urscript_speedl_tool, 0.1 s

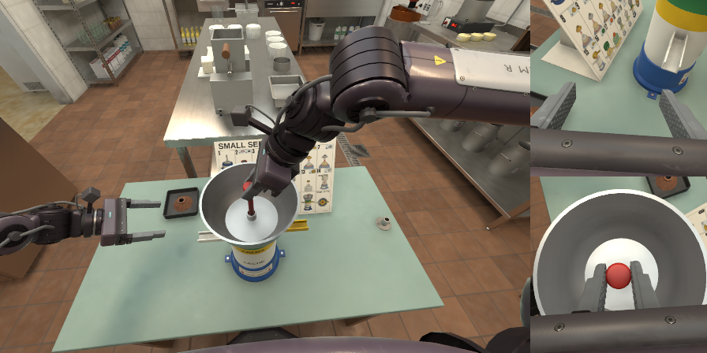R -32 341 267, -49 87 6, 10 -1 99, 24. L -292 507 292, 79 50 36, 42 0 -91, 90. Base. Camera 718, 0 75 66, 100 0 0

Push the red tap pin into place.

speedl(in_tool([-0.001, 0.000, 0.004, 0.00, 0.00, 0.00]), a=5) # right
rq_move(164) # right
speedl(in_tool([0.000, 0.000, 0.000, 0.00, 0.00, 0.00]), a=5) # left
rq_move(47) # left
set_base([0.000, 0.000, 0.00])
